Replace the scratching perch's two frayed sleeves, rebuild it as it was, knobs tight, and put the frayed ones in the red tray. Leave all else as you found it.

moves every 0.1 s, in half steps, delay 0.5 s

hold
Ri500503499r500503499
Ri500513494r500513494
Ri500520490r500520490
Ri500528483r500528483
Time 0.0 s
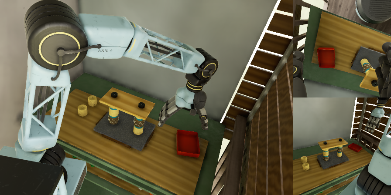C540 R557662408501600500401501513152t500408676i530590678m500590678r470590678e457558360

Ri500522485r500522485
Ri500512491r500512491
Ri500506495r500506495
Ri500503497r500503497
hold
R496502505500508500500t500504500i500502498m500497500r500502498
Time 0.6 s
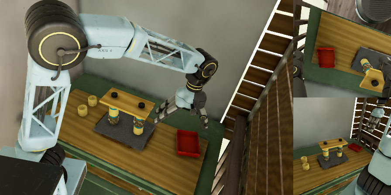C540 R557662408501600500401501513152t500407676i530619662m500590678r470619662e457558360

R491504514501520502500t500507500m500493500
R481506532500540503500t500510500m500490500
R472510546498560501500t500510500m500490500
R467512555500570500500t500510499m500490499
R465512557500572500500t500508499m500490499
R466512554500572500500t500507500m500489500
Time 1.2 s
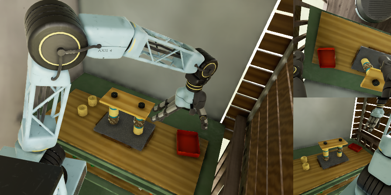C540 R556663409500600500402500519152t500411676i530622660m500586679r470622660e457558360

R468514554500572500500t500506500m500489500
R468512554500572500500t500507500m500489500
R466512554500572500500t500507500m500489500
R466512554500572500500t500508500m500489500
R467512555500572500500t500508500m500489500
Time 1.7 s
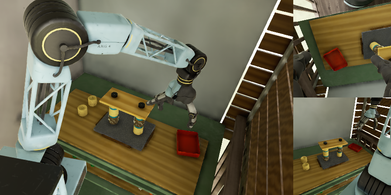C540 R548666422500600500429500570122t500425676i530622660m500570678r470622660e456558364

R467512555501572502500t500509500m500488500
R468514554501572502500t500509499m500488500
R467514553500572500500t500509499m500488500e510504513
R467512555500570500500t500509500m500495500
R467512555500570500500t500509500m500495500
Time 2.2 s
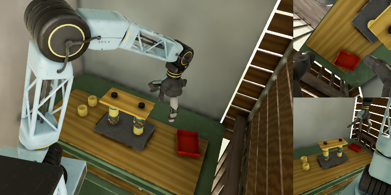C540 R540669436500600500486500599095t500434676i530622660m500553678r470622660e456558369

R467512555500572500500t500510500
R466512554500572500500t500511500
R467512553500572500500t500507500m500499500
R468512554500572500500t500507499i500501499m500487497r500501499
R467514555500572500500t500501500i500503497m500499500r500503497
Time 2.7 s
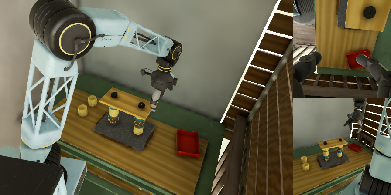C540 R532672450500600500547500588070t500447676i530622660m500540678r470622660e458559373

R467512555502572499500t500503500
R467512555502572499500t500503500i500505496r500505496
R472510546500560500500
R480508533500542500500i500503497r500503497
R489504516500522500500m500501500
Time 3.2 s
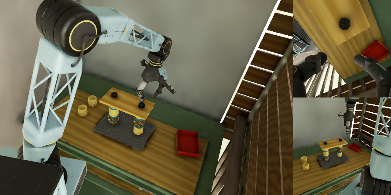C540 R523675464500600499591500542051t500457675i530621660m500531677r470621660e460560380

hold
hold
hold
hold
R500508500e505508494
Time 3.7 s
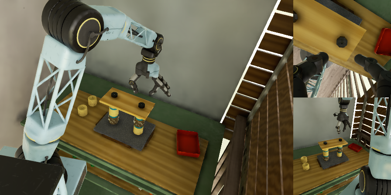C540 R517678475500600500600500499054t500459675i530625657m500537678r470625657e460562386

R500524500e506524495
R500542500e503540498
R500552500e501546502
R500552500e501546502
R500550500e503544500
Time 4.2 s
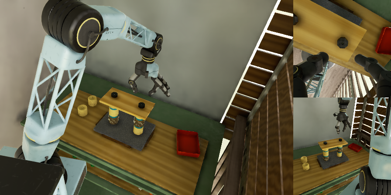C540 R517678475500600500600500498054t500460675i530625657m500537678r470625657e460562385

R500540500e499542498
R500524500e494536495
hold
R500500500
hold
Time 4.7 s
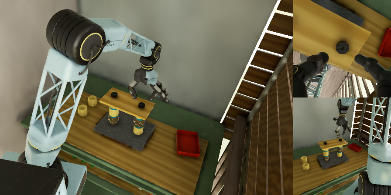C540 R517691475500600500600500498054t500460675i530625657m500537678r470625657e461573385

hold
hold
R500514500500502500500
R501528502
R501536502500502500500
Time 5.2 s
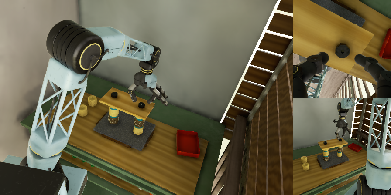C540 R517694475500600500600500498054t500460675i530625657m500537678r470625657e461578385

R500532500
R497518500
hold
R500500500
hold
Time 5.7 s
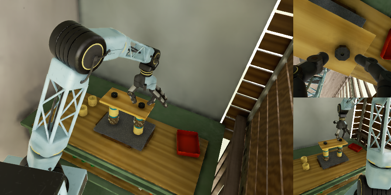C540 R518698475500600500600500497054t500460675i530625657m500537678r470625657e462578387

R500502500
R500504500
R500508500
R500512500
R500512500
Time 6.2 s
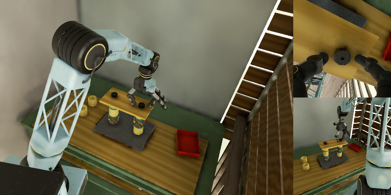C540 R517701475500600500600500497054t500460675i530625657m500537678r470625657e463579387

R500500500
hold
hold
hold
hold
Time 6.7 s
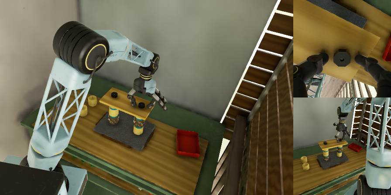C540 R518702475501600500600499497054t500460675i530625657m500537677r470625657e464579388

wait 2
R500498500500498500500t500504500m500496500
Rt500507500m500493500
R500498500501496502500t500510500m500490500
R500500500501484502500t500511500m500489500
R500500500500468500500t500511500m500488500
R500500500500452500500t500511500m500490500
R500500500500438500500t500502499i500499501m500494498r500499501
R500502500500422500500t500510496i500493506m500480492r500493506
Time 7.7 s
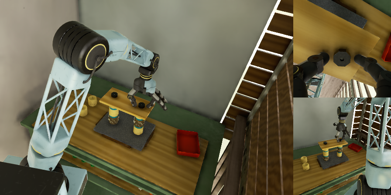C540 R517702475500600500600500498046t500464675i530625657m500533678r470625657e464579387

R500502500500412500500t500518492m500468485
R499500498501406502500t500521491i500492506m500467484r500492506e519502485
R499500498503406500500t500522492i500492506m500465484r500492506
R499498498502406499500i500492506r500492506
R499498498500406500500i500492505r500492505
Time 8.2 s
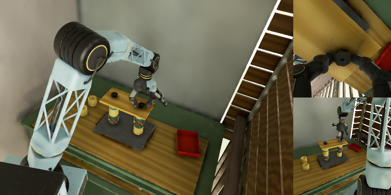C540 R518701475500600500593500536031t500471676i530624657m500526679r470624657e465579386

R499498498500406500500i500492505r500492505e522506486
R499498498500406500500i500492505r500492505
R498498497500406500500i500492505r500492505
R498498497500406500500i500492505r500492505
R498498497500406500500i500493504r500493504e527508482
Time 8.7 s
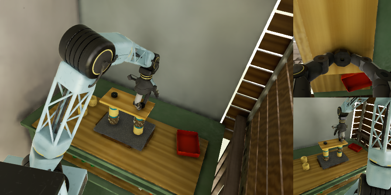C540 R518702475500600501537499593028t500473675i530612667m500525678r470612667e469580383

R498498497500406500500
R498500497500404500500
R498498497500402500500
R498498497500402500500
R499500496498402501500e540516477
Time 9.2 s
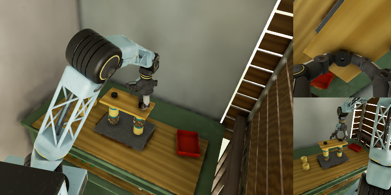C540 R518702475500600501456499590028t500473675i530600674m500525678r470600674e475581380

R498498494500400500500
R499498496500404500500
R499498496500438500500
hold
hold
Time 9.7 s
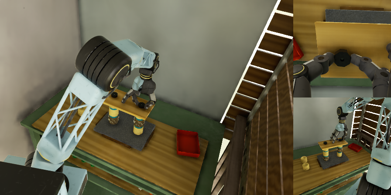C540 R518702475500600501403500526028t500473675i530597676m500525678r470597676e483585375

hold
R499500498500500500500
hold
hold
hold
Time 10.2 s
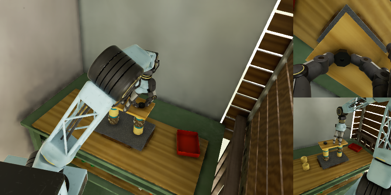C540 R517702475500600501404500472028t500473675i530597676m500525678r470597676e489587372

R500500500500500500500
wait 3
R500500497500504500500t500515495m500474490
R501498494500508500500t500504499m500492498
R501498494498510501500t500499500m500500501
R501500494498510501500m500501500
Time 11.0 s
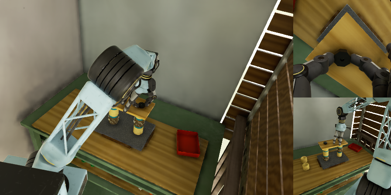C540 R517702476500600501404500471028t500473675i530597676m500525678r470597676e489587372

R500500497500508500500
R500500497500514500500t500500499m500501499
R499500498500544500500t500497499m500503499
R500500500499576498500t500492500i500510494m500508500r500510494
R498498501499594498500t500491501i500516490m500511500r500516490
R500498500500598500500t500494501i500520487m500507500r500520487
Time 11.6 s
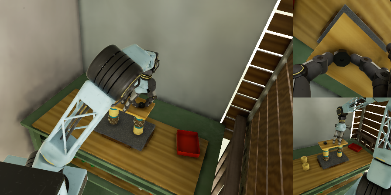C540 R517701475500600500403500477033t500471676i530597676m500527679r470597676e488587372

R502500499500598500500i500516489m500503500r500516489e471488517
R500500500500596500500i500512491m500499500r500512491
R498500501498596501500i500507494m500499500r500507494
R500500500498594501500i500504496r500504496
R500498500500594500500
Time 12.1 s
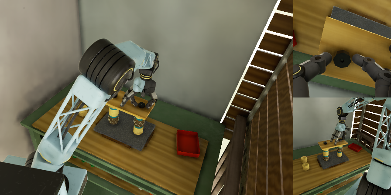C540 R517701475500600500405500531048t500464676i530608669m500535678r470608669e480583377

R500500500500594500500i500502499r500502499
R500498500499594498500e480496510
R500500500499594498500
R500500500500594500500
R498500501500594500500
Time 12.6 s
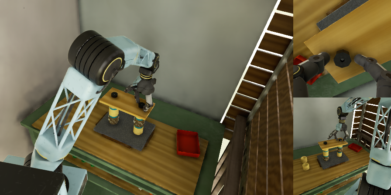C540 R517702475500600500461500592050t500463676i530623658m500536678r470623658e473581381

R498500501500592500500
R500500500500592500500
R500498500500590500500
R500498500500590500500e490498507
R498500501498590501500
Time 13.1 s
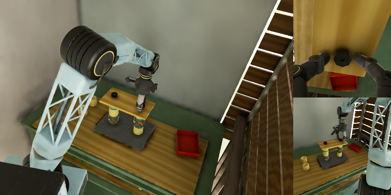C540 R517702475500600500542500591050t500463676i530625657m500536678r470625657e468580384

R502500499498590501500
R500500500500590500500
R500500500500590500500
R499500498499590498500
R500500500499590498500
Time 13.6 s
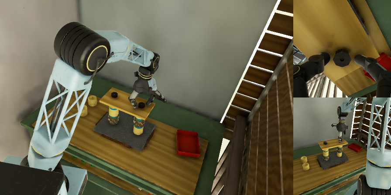C540 R517701475500600501595500531050t500463676i530625657m500536678r470625657e464579387

R498500501500590500500
R500498500500590500500e494500505
R501500502500590500500
R500500500500592500500
R498500501498592501500
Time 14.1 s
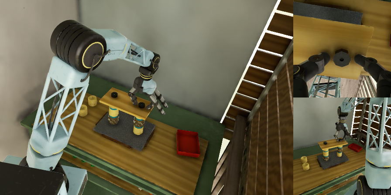C540 R518702475500600500589500454050t500463676i530625657m500536678r470625657e460579390

R500500500498590501500
R501500502500590500500
R500500500500578500500
R500498500499550498500
R500500500499524498500
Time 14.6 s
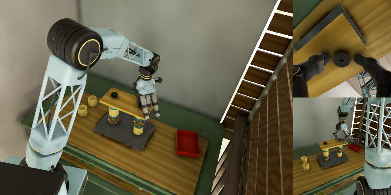C540 R517702475500600501527501404050t500463676i530625657m500536678r470625657e458578391

R500500500500514500500
R499500498500512500500
R502500499500512500500
R500500500500512500500
R500500500500512500500
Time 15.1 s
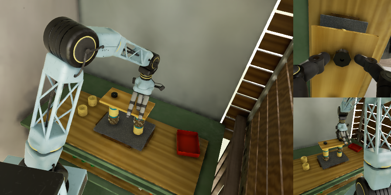C540 R518701475500600500466500406050t500463676i530625657m500536678r470625657e455578393

R500500500500512500500
R500500500498512501500
R500500500498512501500e488500514
R500500500500512500500e474500522
R498500501500512500500e467502525
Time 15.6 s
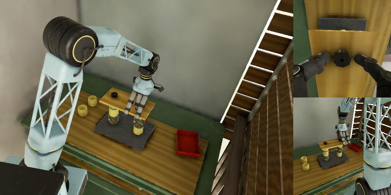C540 R517701475500600501455501410050t500463676i530625657m500536678r470625657e455578393

R498500501500514500500e468504524
R500500500500514500500e468504527
R500500500500512500500e468502527
R500500500500512500500e468504527
R502500499500512500500t500501500e468506527
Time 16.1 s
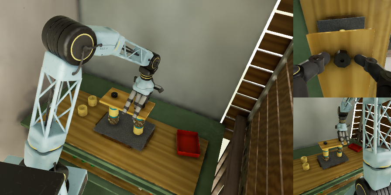C540 R517702475500600500446500416050t500463676i530625657m500536678r470625657e451579397

R500498500499508498500t500504500m500496500
R500498500499500498500t500507500m500493500
R502500499500494500500t500510500m500490500
R502500499500492500500t500512500m500489500
R500500500500492500500t500512500m500488500
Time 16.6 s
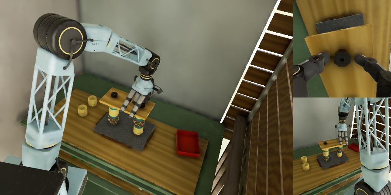C540 R517702475499600501437500423050t500463676i530625657m500536678r470625657e443580404

R500500500500492500500t500502499i500499501m500496499r500499501
R500500500500472500500t500506497i500496503m500488495r500496504
R500500500502440499500t500511495i500493506m500480492r500493506
R500500500502414499500t500513495i500493506m500479492r500491507
R500498500500406500500t500515495i500492506m500477492r500491507
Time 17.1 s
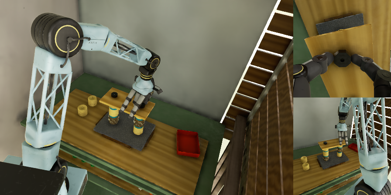C540 R517701475500600500438500422031t500472676i530625657m500527679r470625657e442580404

R500498500500406500500i500492506r500494505
R500498500500408500500i500492506r500497502
R500498500502410499500i500492505
R500498500502410499500i500492505r500498501
R500498500501410502500r500497502
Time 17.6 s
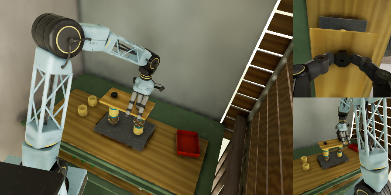C540 R517702475500600500479500402029t500473676i530618663m500525678r470614666e444579403

R500498500501410502500i500494503r500496502
R500498500500410500500
R500498500502410499500i500495502r500497501
R500498500500410500500i500495502r500496502
R500498500501410502500i500495502r500495503
